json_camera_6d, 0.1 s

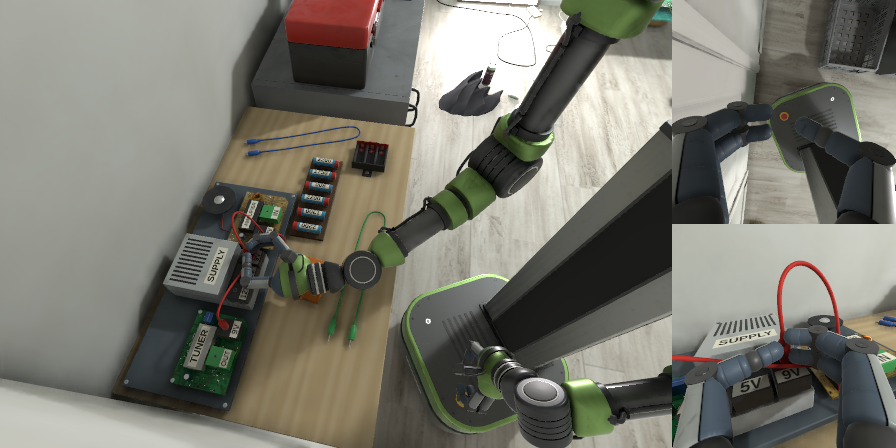R -183 53 733, -88 -40 27, 48 -77 43, 2, tips 0 -9 127, 12 9 131, -12 11 131. L 268 329 777, -23 47 85, 13 -85 51, 21, tips 0 19 130, 12 -19 130, -12 -19 130. Base. Camera 1585, -3 -51 -86
{"right": {"position": [-0.183, 0.053, 0.733], "rotation": [-0.033, -0.500, -0.865, 0.480, -0.767, 0.425], "gripper": 0.002, "thumb": [0.000, -0.009, 0.127], "index": [0.012, 0.009, 0.131], "middle": [-0.012, 0.011, 0.131]}, "left": {"position": [0.268, 0.329, 0.777], "rotation": [-0.963, -0.231, -0.136, 0.133, -0.851, 0.508], "gripper": 0.021, "thumb": [0.000, 0.019, 0.130], "index": [0.012, -0.019, 0.130], "middle": [-0.012, -0.019, 0.130]}, "base": [0.000, 0.000, 0.000]}

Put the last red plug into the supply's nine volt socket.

{"right": {"position": [-0.181, 0.058, 0.743], "rotation": [-0.046, -0.503, -0.863, 0.478, -0.770, 0.423], "gripper": 0.000, "thumb": [0.000, 0.011, 0.111], "index": [0.012, -0.009, 0.118], "middle": [-0.012, -0.009, 0.117]}, "left": {"position": [0.268, 0.329, 0.777], "rotation": [-0.964, -0.231, -0.135, 0.133, -0.851, 0.508], "gripper": 0.022, "thumb": [0.000, 0.020, 0.130], "index": [0.012, -0.019, 0.131], "middle": [-0.012, -0.019, 0.131]}, "base": [0.000, 0.000, 0.000]}
